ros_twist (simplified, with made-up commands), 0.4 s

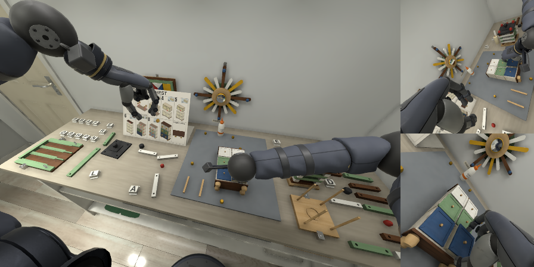R 464 -74 94, 3 -27 -96, 100 6 2, 36, tips 16 11 124, 15 79 125, 6 45 63, -10 43 56, -22 42 51. L 421 250 365, 0 0 -100, -82 58 0, 23, tips 15 -27 124, 24 -66 126, 7 -66 125, -10 -40 66, -21 -40 59. Base. Head 13 42. Camera 132 19 580, 73 17 -66, 22 -98 0

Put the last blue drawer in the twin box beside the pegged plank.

right_twist: {linear: {x: 0.001, y: 0.001, z: -0.022}, angular: {x: 0.00, y: 0.00, z: 0.00}}
right_gripper: {position: 0.021}
right_thumb: {thumb_x: 0.000, thumb_y: 0.000, thumb_z: 0.000}
right_index: {index_x: 0.000, index_y: 0.000, index_z: 0.000}
right_middle: {middle_x: 0.000, middle_y: 0.000, middle_z: 0.000}
right_ring: {ring_x: 0.000, ring_y: 0.000, ring_z: 0.000}
right_little: {little_x: 0.000, little_y: 0.000, little_z: 0.000}
left_twist: {linear: {x: 0.000, y: 0.000, z: 0.000}, angular: {x: 0.00, y: 0.00, z: 0.00}}
left_gripper: {position: 0.023}
left_thumb: {thumb_x: 0.000, thumb_y: 0.000, thumb_z: 0.000}
left_index: {index_x: 0.000, index_y: 0.000, index_z: 0.000}
left_middle: {middle_x: 0.000, middle_y: 0.000, middle_z: 0.000}
left_ring: {ring_x: 0.000, ring_y: 0.000, ring_z: 0.000}
left_little: {little_x: 0.000, little_y: 0.000, little_z: 0.000}
cmd_vel: {linear: {x: 0.000, y: 0.000}, angular: {z: 0.000}}
head: {pan: 0.00, tilt: 0.00}
